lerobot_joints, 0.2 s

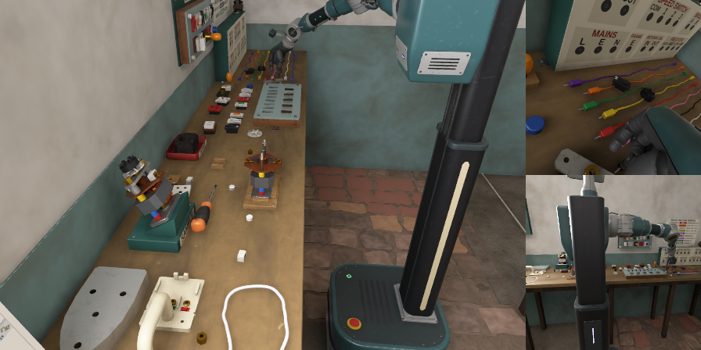R joints 79 76 -118 47 -80 24 -143, 472 -723 874, 12 7 -99, 54 -84 0, 25, tips 15 19 124, 15 75 126, 7 43 74, -10 40 66, -22 39 59. Torso joints 733. Base. Camera 343 1052 1375, 9 -86 -51, -99 -10 0
{"j1.pos": 79.0, "j2.pos": 75.9, "j3.pos": -117.9, "j4.pos": 47.1, "j5.pos": -79.6, "j6.pos": 24.5, "j7.pos": -142.7, "grip.pos": 26, "thumb_x.pos": 15.0, "thumb_y.pos": 18.6, "thumb_z.pos": 124.2, "index_x.pos": 15.2, "index_y.pos": 74.9, "index_z.pos": 125.6, "middle_x.pos": 6.6, "middle_y.pos": 43.0, "middle_z.pos": 73.7, "ring_x.pos": -9.7, "ring_y.pos": 40.2, "ring_z.pos": 65.7, "little_x.pos": -21.6, "little_y.pos": 38.9, "little_z.pos": 59.4, "t1.pos": 733.2, "forward.pos": 0.0, "left.pos": 0.0, "turn_left.pos": 0.0}

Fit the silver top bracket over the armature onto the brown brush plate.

{"j1.pos": 77.7, "j2.pos": 75.2, "j3.pos": -117.8, "j4.pos": 46.5, "j5.pos": -78.8, "j6.pos": 23.7, "j7.pos": -142.8, "grip.pos": 26, "thumb_x.pos": 15.7, "thumb_y.pos": 18.4, "thumb_z.pos": 124.2, "index_x.pos": 15.3, "index_y.pos": 74.9, "index_z.pos": 125.6, "middle_x.pos": 6.6, "middle_y.pos": 43.0, "middle_z.pos": 73.5, "ring_x.pos": -9.7, "ring_y.pos": 40.3, "ring_z.pos": 65.3, "little_x.pos": -21.2, "little_y.pos": 39.3, "little_z.pos": 59.2, "t1.pos": 733.2, "forward.pos": 0.0, "left.pos": 0.0, "turn_left.pos": 0.0}
